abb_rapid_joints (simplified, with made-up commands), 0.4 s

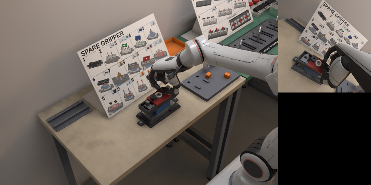R joints -1 -22 126 -11 44 -12, 507 29 94, 1 0 -100, 100 2 1, 15, tips 19 41 155, 32 90 157, 9 64 98, -14 60 88, -31 58 79. Torso joints 345. Base. Camera -168 690 942, 58 -46 -67, -65 -76 -4
MoveAbsJ [-0.8,-21.9,126.3,-10.9,44.3,-12.1], v10, fine, tool0;
g_MoveTo 14.7;
Set_thumb [18.8,40.8,155.1];
Set_index [31.6,89.6,156.7];
Set_middle [8.9,63.8,97.9];
Set_ring [-13.8,59.6,88.4];
Set_little [-30.8,58.4,79.3];
Set_torso [344.8];
Set_base [0.0,0.0,0.0];

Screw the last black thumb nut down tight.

MoveAbsJ [-0.8,-21.8,126.2,-11.0,44.4,-12.1], v10, fine, tool0;
g_MoveTo 0.0;
Set_thumb [12.3,53.5,154.1];
Set_index [38.0,76.6,154.7];
Set_middle [8.9,63.9,97.4];
Set_ring [-13.9,59.6,88.6];
Set_little [-30.0,58.5,78.4];
Set_base [0.3,-0.1,0.0];
